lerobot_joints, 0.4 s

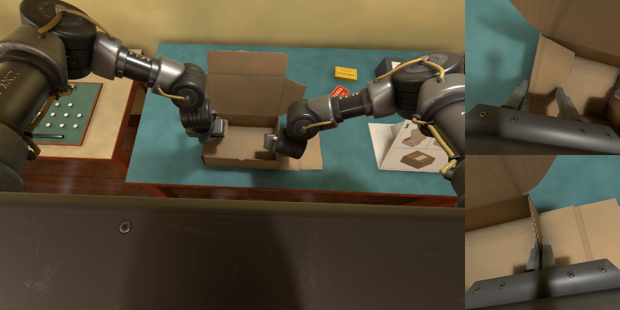R joints 69 18 -121 100 -48 -54 -15, 484 -144 28, 48 -1 -88, -2 -100 0, 2. L joints 79 12 -120 99 -54 -27 -7, 469 87 71, 21 -7 -98, -2 -100 7, 55. Torso joints 874. Base. Camera 108 2 746, 40 1 -92, 3 -100 0
{"right_j1.pos": 69.1, "right_j2.pos": 17.9, "right_j3.pos": -121.3, "right_j4.pos": 99.7, "right_j5.pos": -47.5, "right_j6.pos": -53.9, "right_j7.pos": -14.6, "right_grip.pos": 2, "left_j1.pos": 78.8, "left_j2.pos": 11.7, "left_j3.pos": -120.2, "left_j4.pos": 99.2, "left_j5.pos": -53.7, "left_j6.pos": -27.3, "left_j7.pos": -6.5, "left_grip.pos": 50, "t1.pos": 873.8, "forward.pos": 0.0, "left.pos": 0.0, "turn_left.pos": 0.0}

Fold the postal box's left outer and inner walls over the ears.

{"right_j1.pos": 68.8, "right_j2.pos": 17.8, "right_j3.pos": -122.3, "right_j4.pos": 99.3, "right_j5.pos": -45.2, "right_j6.pos": -54.9, "right_j7.pos": -16.3, "right_grip.pos": 0, "left_j1.pos": 76.6, "left_j2.pos": 2.6, "left_j3.pos": -123.4, "left_j4.pos": 89.8, "left_j5.pos": -63.7, "left_j6.pos": -25.4, "left_j7.pos": -1.6, "left_grip.pos": 37, "t1.pos": 873.2, "forward.pos": 0.0, "left.pos": 0.0, "turn_left.pos": 0.0}
